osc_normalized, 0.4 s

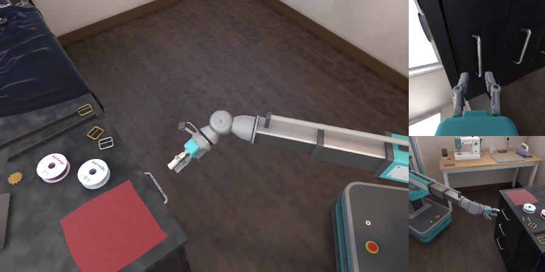R 952 49 129, 64 65 -42, -29 -30 -91, 30. Camera 773 474 905, 12 -58 -81, -99 -17 -2

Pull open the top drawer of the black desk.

[0.003, 0.008, -0.005, 0.000, 0.000, 0.000, 0.15]
